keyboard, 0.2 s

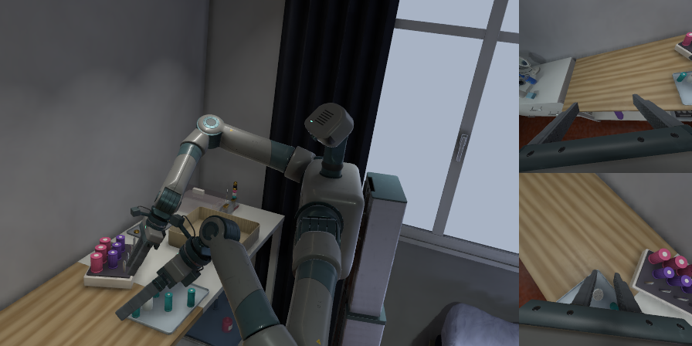R -332 891 1319, -41 90 -15, -34 0 94, 39. L -210 689 890, -68 73 -2, 21 22 95, 128. Base. Camera 1059, 4 36 93, 99 -10 0

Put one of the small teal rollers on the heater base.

R> d12 f36 s17 q2
